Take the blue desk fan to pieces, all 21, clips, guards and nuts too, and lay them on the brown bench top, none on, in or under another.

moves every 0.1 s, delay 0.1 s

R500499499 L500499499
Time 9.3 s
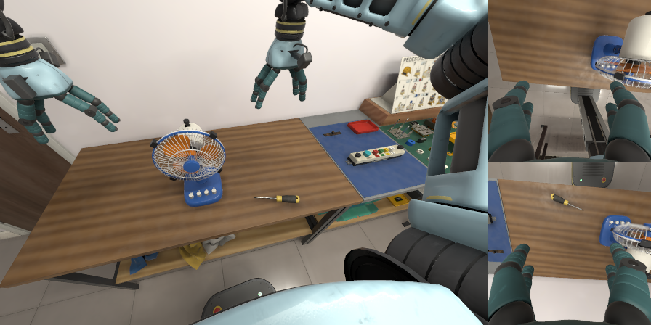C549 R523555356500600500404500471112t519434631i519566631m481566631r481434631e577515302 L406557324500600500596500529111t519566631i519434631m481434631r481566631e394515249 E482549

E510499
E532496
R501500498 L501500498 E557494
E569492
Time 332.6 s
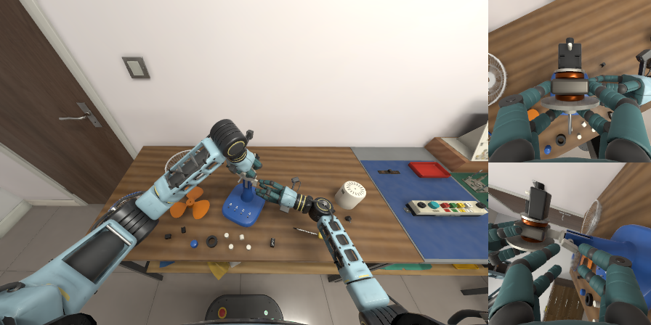C547 R515632336410501543510598518025t519479631i519521631m481520631r481479631e573619237 L500610342519591536588500453046t520531630i519469631m481484628r481517628e432594287 E500547

R500493501436500533500 Li498535486m498516493r498483493
R501493501436500534500 Li498535486m498516493r498483493
R501495502436500534500e508497502 Li498535486m498516493r498483493
R501496503436500534500e508497503 Li498535486m498516493r498483493
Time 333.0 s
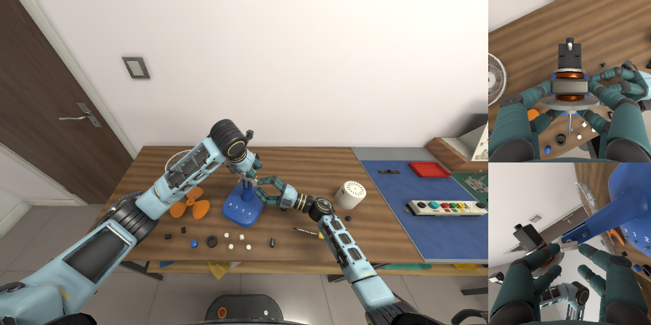C547 R516630337410497544472581448025t519479631i519521631m481521631r481479631e577618238 L500610342519591536588500453046t520531630i519469631m481484628r481517628e432594287 E500547

R501497504436500534500e510496504 Li498535486m498516493r498483493
R502498504436500534500e512495505 Li498535486m498516493r498483493
R502499504436500534500e514494505 Li498535486m498516493r498483493
R502500504436500534500e515493506 Li498535486m498516493r498483493
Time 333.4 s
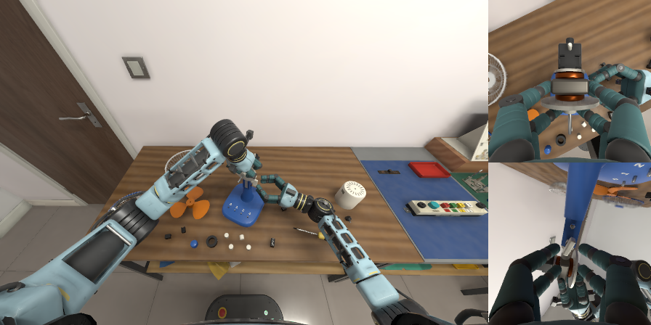C547 R516629339412495547452510413025t519479631i519521631m481521631r481479631e580617239 L500610342519591536588500453046t520531630i519469631m481484628r481517628e432594287 E500547

R502501504436500533500e517492507 Li498535486m498516493r498483493
R501503503436499534500 Li498535486m498516493r498483493
R501504502436499534500 Li498535486m498516493r498483493
R500505501436500534500 Li498535486m498516493r498483493
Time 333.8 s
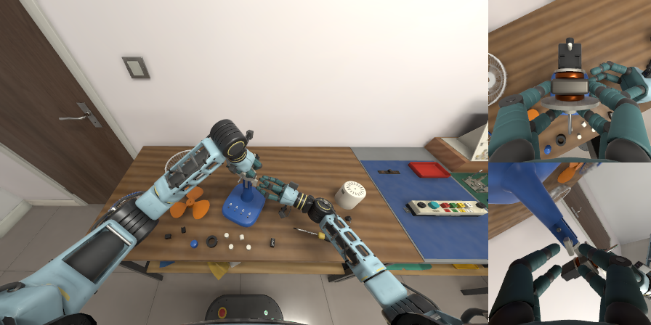C547 R517629340414496551464433435025t519479631i519521631m481521631r481479631e585614240 L500610342519591536588500453046t520531630i519469631m481484628r481517628e432594287 E500547

R500505500436500533500 Li498535486m498516493r498483493
R499505499436500533500 Li498535486m498516493r498483493
R499505498436500533500 Li498535486m498516493r498483493
R498505497436500534500 Li498535486m498516493r498483493
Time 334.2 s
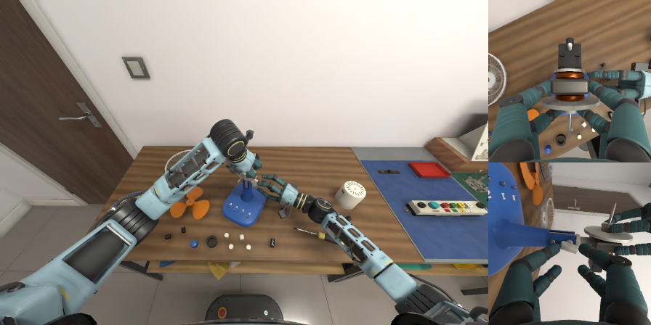C547 R518631341415499552495401491025t519479631i519521631m481521631r481479631e592610244 L500610342519591536588500453046t520531630i519469631m481484628r481517628e432594287 E500547

R498505496436500534500 Li498535486m498516493r498483493
R496504496436500534500 Lt499476493i498535486m498516493r498483493
R493503497436500533500 Li498535486m498516493r498483493
R489502498436500533500e505488519 Li498535486m498516493r498483493
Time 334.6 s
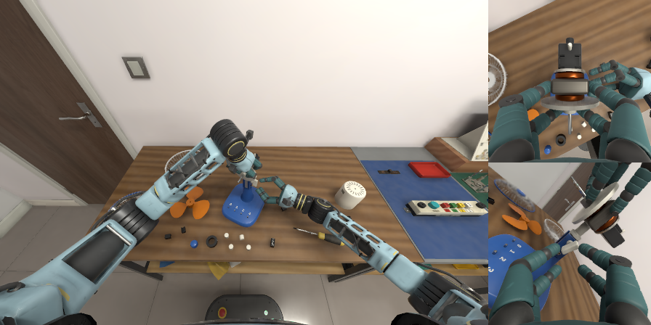C547 R517633340414504551536434566025t519479631i519521631m481521631r481479631e598605248 L500610342519591536588500453046t519531630i519469631m481484628r481517628e432594287 E500547

R485501499436500533500 Li498535486m498516493r498483493
R486500500447500528500 Li498535486m498516493r498483493
R490499500467500517500 Li498535486m498516493r498483493
R495499499485500508500 Li498535486m498516493r498483493
